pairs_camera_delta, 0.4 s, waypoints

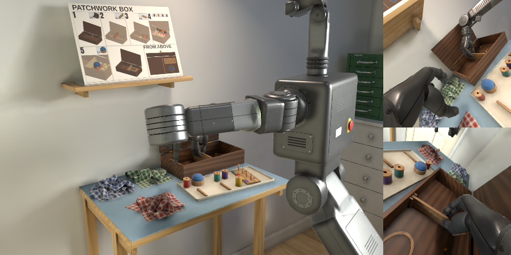R 43 130 1647, 3 98 19, -80 14 -59, 1, tips 15 39 124, 24 55 125, 6 55 125, -10 43 56, -22 42 51. L -68 99 1312, -5 82 57, 18 56 -81, 73, tips 15 -2 125, 24 -90 126, 6 -91 125, -10 -40 66, -21 -39 60. Base. Camera 604, -2 -97 -26

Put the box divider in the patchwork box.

R: position x=+0 y=+5 z=+1 grip=-1 thumb thumb_x=+3 thumb_y=+22 thumb_z=-9 index index_x=-3 index_y=-13 index_z=-6 middle middle_x=+0 middle_y=-8 middle_z=-4 ring ring_x=+0 ring_y=+0 ring_z=+0 little little_x=+0 little_y=+0 little_z=+0 | L: position x=+0 y=+0 z=+0 grip=+1 thumb thumb_x=+0 thumb_y=+0 thumb_z=+0 index index_x=+0 index_y=+0 index_z=+0 middle middle_x=+0 middle_y=+0 middle_z=+0 ring ring_x=+0 ring_y=+0 ring_z=+0 little little_x=+0 little_y=+0 little_z=+0 | base forward=+0 left=+0 turn_left=+0.0
